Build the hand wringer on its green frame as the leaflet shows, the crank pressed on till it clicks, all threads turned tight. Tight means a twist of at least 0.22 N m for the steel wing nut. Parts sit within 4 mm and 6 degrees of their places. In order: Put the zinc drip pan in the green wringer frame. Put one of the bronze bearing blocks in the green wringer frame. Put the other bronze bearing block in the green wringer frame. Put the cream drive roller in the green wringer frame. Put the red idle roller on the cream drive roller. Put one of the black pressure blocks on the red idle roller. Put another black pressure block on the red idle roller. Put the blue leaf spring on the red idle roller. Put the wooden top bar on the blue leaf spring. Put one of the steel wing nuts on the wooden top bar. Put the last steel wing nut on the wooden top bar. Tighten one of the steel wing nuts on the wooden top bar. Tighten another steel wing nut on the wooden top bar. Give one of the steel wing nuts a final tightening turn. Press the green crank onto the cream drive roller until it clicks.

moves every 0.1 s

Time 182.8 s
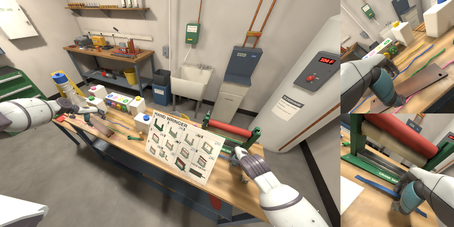C543 R600677329499600504550497586027t521534653i534582654m509582654e627637196 L354666402500600500445500416073t521489653i534395655m509395655e343561284

Re499501499
Rt500499501
hold
R500503501
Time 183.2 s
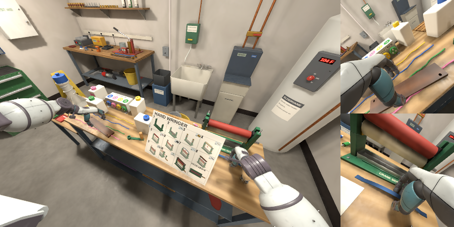C543 R600677329499600503550498586027t521534653i534582654m509582654e627636196 L354667401500600499445500416073t521489653i534395655m509395655e343561283

R500498500
R500493500t500501500i500499500m500499500
R500493500t500505500i500496500m500495500
Rt500506500m500496500
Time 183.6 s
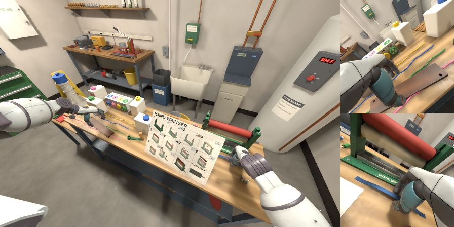C544 R599675329499600503550497586023t521536653i534580654m509579654e627636196 L354666401500600500445500416073t521489653i534395655m509395655e343561283

Rt500505500i500496500m500496500
Rt500505500i500496500m500496500
Rt500504500i500496500m500496500
Rt500501500i500499500m501500500
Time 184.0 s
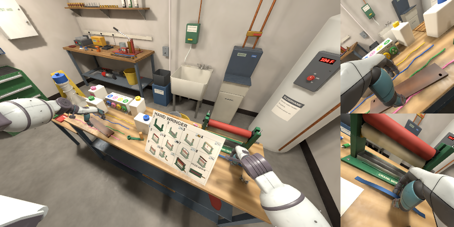C544 R599675329499600504550497586012t521542653i534575654m509575654e627636196 L354666401500600499445499416073t521489653i534395655m509395655e343561283

Rt500505499i500498500m500498500
R500499500t501509498i499496499m500496499
R500493500t501512496i499494498m499494498
R500488500t501510497
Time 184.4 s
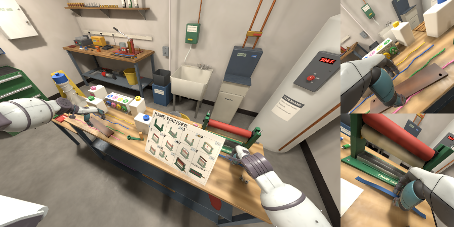C544 R599673329499600504550497586009t522545653i533574654m509574654e627636196 L354666401500600499445499416073t521489653i534395655m509395655e343561283

R500485500t501509497
R501486500t500508498
R501491500
hold
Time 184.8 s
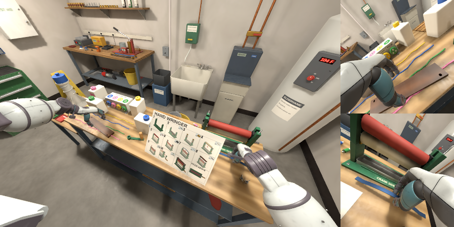C544 R600669329499600504550497586009t521544653i533574654m509574654e628635197 L354666401500600499445499416073t521489653i534395655m509395655e343561283

hold
R499486500t501508498i500496500m500496499
R498472500t501507498e509493509
R498460501500499500500i500497499m500497499
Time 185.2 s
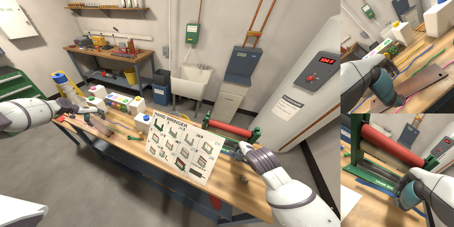C544 R599661329500600504550497586009t521544653i534574655m509574654e630634199 L354666402500600500445500416073t521489653i534395655m509395655e343561284

R497454502499498501500t500505499
R496451503499498501500t500503499i499498499m500498499
R495450506499498500500 L500500500
R494450508499498500500t500503499i500499500m500499499
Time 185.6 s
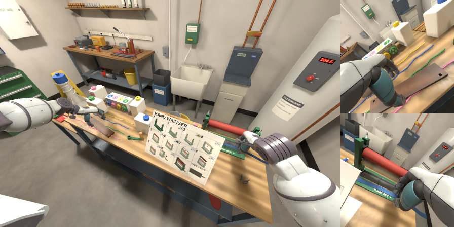C543 R597640331499600503548498588010t521543653i533574655m509574654e634631209 L354667402500600499445499416073t521489653i534395655m509395655e343561284

R493451510499498501500
R494453514499498501500t500504499e507491546
R494454519499497500500m500498500e505489551
R495456525499497500500t500505498i499497499e501489555
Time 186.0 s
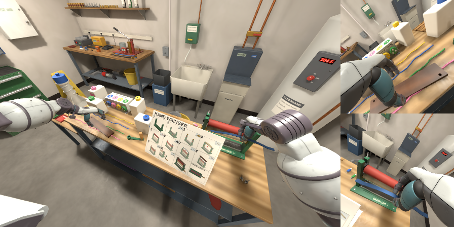C543 R594619337498600502544499590010t521544653i534574655m509574654e637628228 L354666401500600499445499416073t521489653i534395655m509395655e343561284

R495459530499498501500e506479553
R497469535499498501500t501505499m500497499e510473547
R501477539e504479541
R503491539500499500500t501507498i500496499m500496498
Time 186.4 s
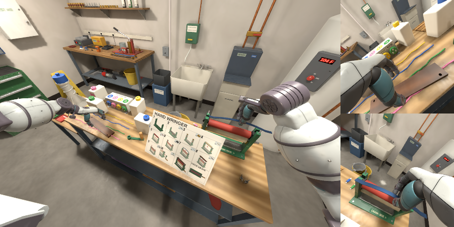C544 R594607353497600501542500591009t521544653i533574655m509574655e639619250 L354667401500600499445499416073t521489653i534395655m509395655e343561284

R504500536500499500500
R504509527t500506499i500497499m500497499
R502515517t500505499m500498499
R501511507i499498499
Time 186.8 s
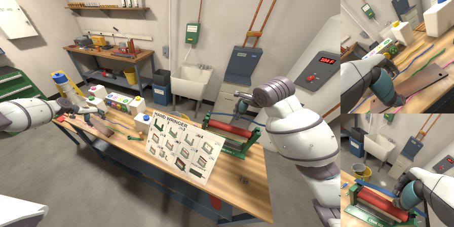C544 R595611363497600500542501591009t521544653i534573654m509574654e636618257 L354667401500600499445499416073t521489653i534395655m509395655e343561283

Rt500504499
Rt500503499i499499500m500498499
Ri500499500m500499500
hold
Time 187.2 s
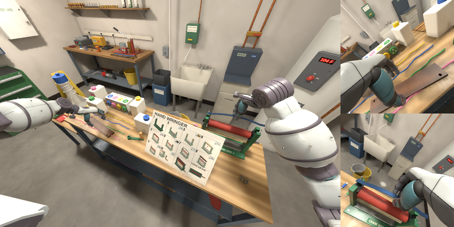C543 R595611363498600501542500591010t521543653i534574655m510574654e636619256 L354667401500600499445499416073t521489653i534395655m509395655e343561283

hold
R500501500501500502500t500502499
R500502500501499504500
R501503500500499504500
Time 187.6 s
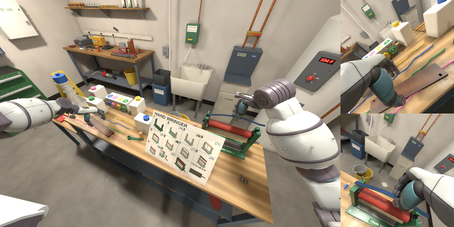C544 R595612363494600501541501591010t521543653i534574655m510574655e635620255 L354667401500600499445499416073t521489653i534395655m509395655e343561283

R501503500500500504500t501504499i500498499m499498499
R500506500500500503500t501506499i499497499m499497499
R500510500500500502500t501507498m499496498
R499512500
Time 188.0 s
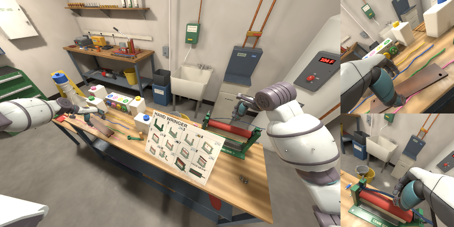C544 R595615363490599501541503591002t522548652i533571654m509571653e635621253 L354667401500600499445499416073t521489653i534395655m509395655e343561283

R500512500m500498499
R500508500t499494502i501502501m501502502
Rm501502502
Rm500502501
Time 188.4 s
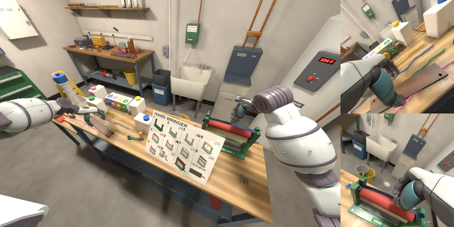C544 R595618363490599501541503591008t521544653i534573655m509572655e634623251 L354667402500600499445499416073t521489653i534395655m509395655e343561283

hold
Rt500498500i500501500m500501500
R498501502496500499500t500495500i500504500m500505500
R495502504492499498500t500492500i500508500m500508500
R494502506491499497500t500490500i500510500m500510500
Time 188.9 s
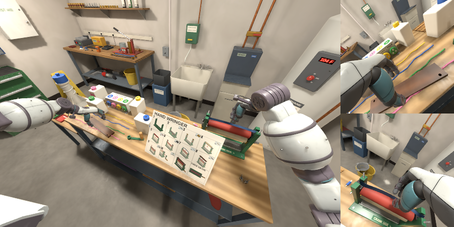C543 R594618364491600496540507591017t521539653i534577655m509577655e634622255 L354666402500600500445499416073t521489653i534395655m509395655e343561284

R495503505492500497500t500489500i500511500m500511500
R498501503495500498500t500489500i500511500m500511500
R500500500498500500500t500490500i500509500m500510500
R500499499i500506500m500506500
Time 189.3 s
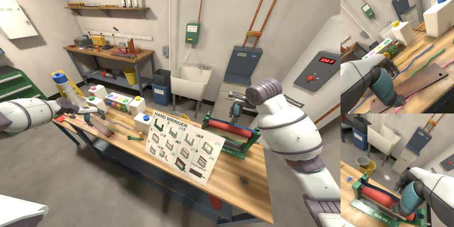C544 R593619365494599488541514590044t521526653i534590655m509591655e632620261 L354667401500600499445499416073t521489653i534395655m509395655e343561283

hold
hold
hold
hold
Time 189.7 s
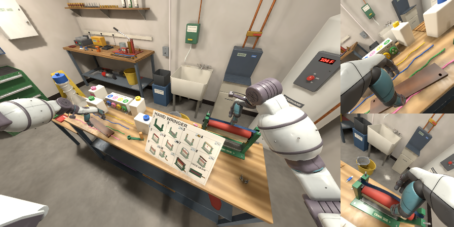C544 R593619365494599488541514590050t521523653i534593655m509593655e632620261 L354667401500600499445499416073t521489653i534395655m509395655e343561283

hold
hold
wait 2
R501511501
R502521501499500499500
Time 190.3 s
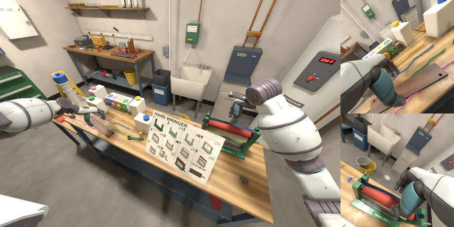C544 R593620365494599488541514590050t521523653i534593655m509593655e632620260 L354667402500600500445500416073t521489653i534395655m509395655e343561283

R502525499
R501520498
R499515496
R498509495
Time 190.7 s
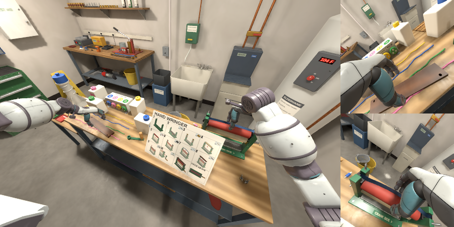C544 R593629364495599487541514590050t521523653i534593655m509593655e632623256 L354667401500600499445499416073t521489653i534395655m509395655e343561283

R497503495
R498500495
R498498496
R498497496
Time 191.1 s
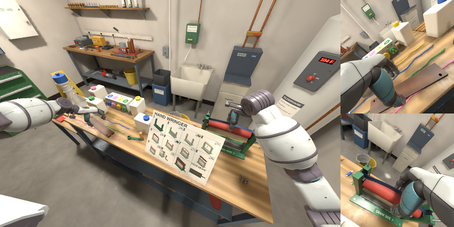C544 R592630362495599487541514590050t521523653i534593655m509594655e632624254 L354667401500600499445499416073t521489653i534395655m509395655e343561283

R498496496
R499496496
R499495497m500497500
R499495498i499497500m500496499
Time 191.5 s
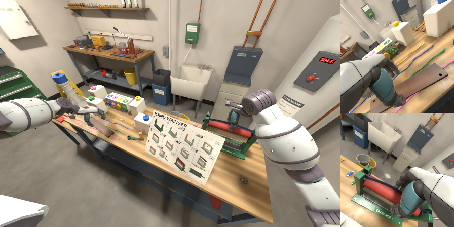C544 R592628361495599487541514590052t521523653i534596655m509596655e632624254 L354667401500600499445499416073t521489653i534395655m509395655e343561283

R499494499
R500495500i500496500m500495499
R500494500i500495499
R499494499m500495499
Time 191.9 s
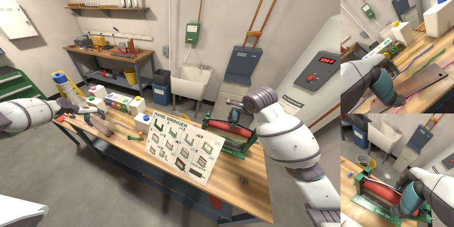C544 R592626361495599487541514590052t521523653i534594655m509595655e632623255 L354667401500600499445499416073t521489653i534395655m509395655e343561283

R499494498m500495499
R498495497
R498495496i499497500m499495499
R497496495
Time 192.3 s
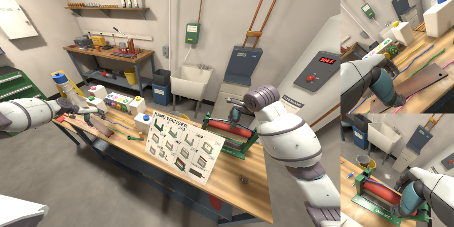C544 R592623361495599487541514590051t521523653i534593654m509595655e632622256 L354667401500600499445499416073t521489653i534395655m509395655e343561283

R497498495
R498500495i500496499m500493498
R500500499m500492498
R501498503m500491498
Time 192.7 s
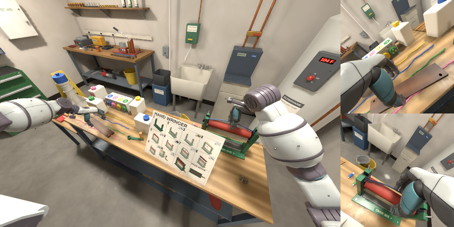C544 R591622360495599488541513590050t521523653i533592654m509595655e632622256 L354667401500600499445499416073t521489653i534395655m509395655e343561283

R502493505m500492498
R503486507i500500501
R503481508i500503501m500502501e503488513
R503481508m500505502e508483512
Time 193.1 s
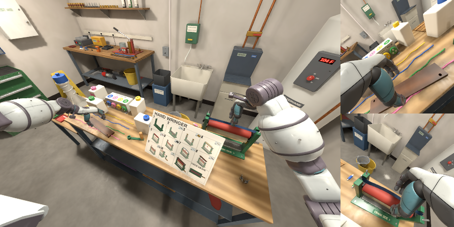C543 R593617363495599487541514590046t521523653i533591655m509588653e633619261 L354667402500600500445499416073t521489653i534395655m509395655e343561284

R502488505e508487507
Rm500503500
hold
Rm500501500
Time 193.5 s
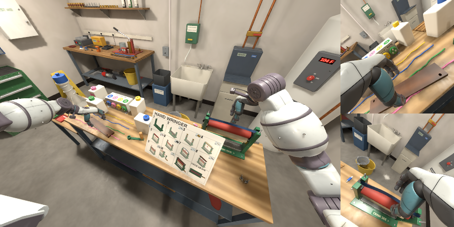C544 R593614364495599487541514590049t521523653i533593655m509593654e635616263 L354667401500600499445499416073t521489653i534395655m509395655e343561283

R501502500
R503513501
R504524502
R504528502
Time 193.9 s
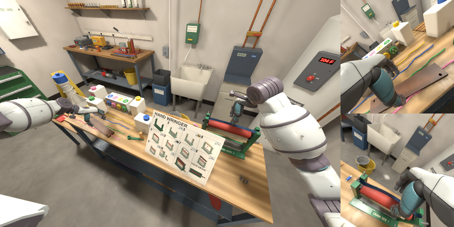C544 R594619365495599487541514590050t521523653i533593655m509593654e635617260 L354667402500600499445499416073t521489653i534395655m509395655e343561284

R503524501
R500519499
R499515498
R498509497
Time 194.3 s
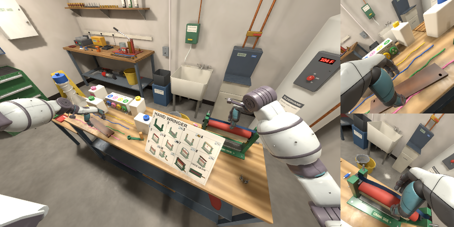C544 R595628365495599487541514590050t521523653i533593655m509593654e634620256 L354667402500600500445500416073t521489653i534395655m509395655e343561284

R498503496
R498499495
R498499495
R498499496
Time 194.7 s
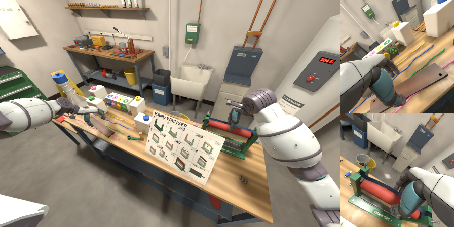C544 R594629363495599487541514590050t521523653i533593655m509594655e635621254 L354667402500600499445500416073t521489653i534395655m509395655e343561284

R498498496
R499498496
R499497497
R499496498m500499500
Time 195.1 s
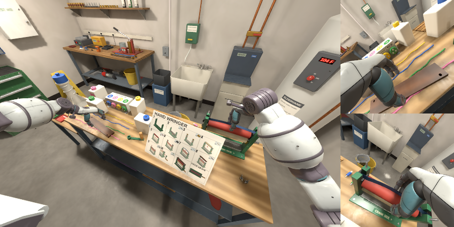C544 R593628362495599487541514590051t521523653i533594655m509594655e635621254 L354667402500600499445499416073t521489653i534395655m509395655e343561283

R499496498m500498500
R499496498i501498499
R499495498i501497499
R499495498m500497499
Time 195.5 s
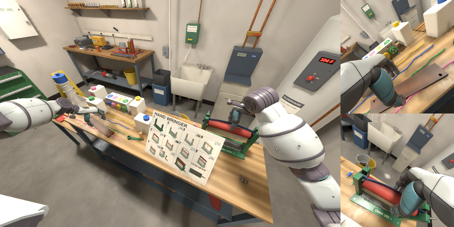C544 R593626361495599487541514590051t521523653i534594654m509594655e635620255 L354667402500600499445499416073t521489653i534395655m509395655e343561283

R499495499
R499495499i499497500
R499495498m501497499
R499495498
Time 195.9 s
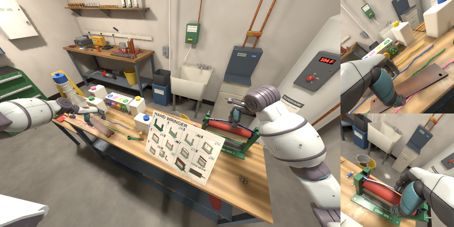C544 R593624361495599487541514590051t521523653i534594654m509594654e635620255 L354667401500600499445499416073t521489653i534395655m509395655e343561283

R499495497m500497499
R498496496
R498497496
R498498495m500495499
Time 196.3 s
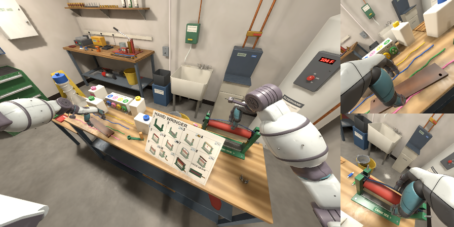C544 R592622360495599487541514590051t521523653i534593654m509595654e635620255 L354667402500600499445499416073t521489653i534395655m509395655e343561283

R498499495
R497500494
R497501494i500501501m499494500
hold
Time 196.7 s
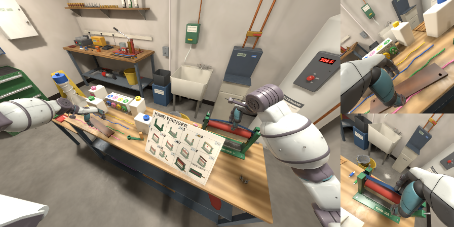C543 R591621358495599488541513590047t521523653i533591654m509590654e636620255 L354667402500600499445499416073t521489653i534395655m509395655e343561284

Ri500502501m500502501
Ri500502500m500503500
Rm500503500
R500502500
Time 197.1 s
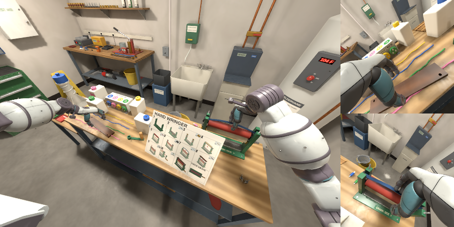C543 R591621358495599488541514590049t521523653i533592655m509593654e636620255 L354667402500600499445499416073t521489653i534395655m509395655e343561284

R499501500i500503500
R497501501
R496502502i501502500
R497502502
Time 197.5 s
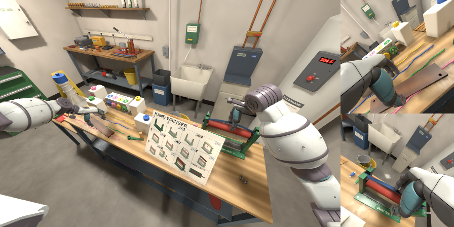C543 R590621358495599487541514590050t521523653i533594654m509593654e635620256 L354667402500600500445500416073t521489653i534395655m509395655e343561284

R498502501
hold
Rm501501501
hold
R499502501500500500500t500502500i500499500m500499500
R500499502501500500500t500506500i500495500m500496500
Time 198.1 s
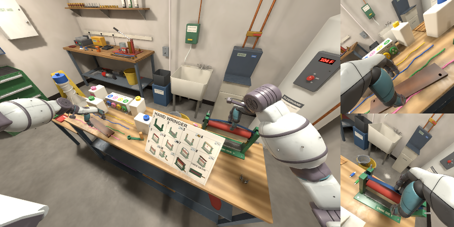C543 R590621358495599488541513590049t521523653i534594654m509592654e635620256 L354667402500600499445499416073t521489653i534395655m509395655e343561284

R502497504502500500500t500509500i500492500m500492500
R504498506503500499500t500510500i500490500m500490500
R505501506505500498500t500504500i500495500m500495500
R505503505506500497500t500503500i500495500m500496500
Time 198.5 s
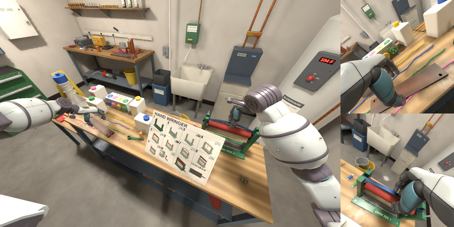C544 R591621360497600492541508591030t521533653i534584654m509583654e635620255 L354667402500600499445500416073t521489653i534395655m509395655e343561283

R505503506506500497500i499499500m500499500
R505505506506500497500t501506498i499497499m500497499
R505507506506500497500t500502500i500498500m500499500
R503510504t500501500i500499500
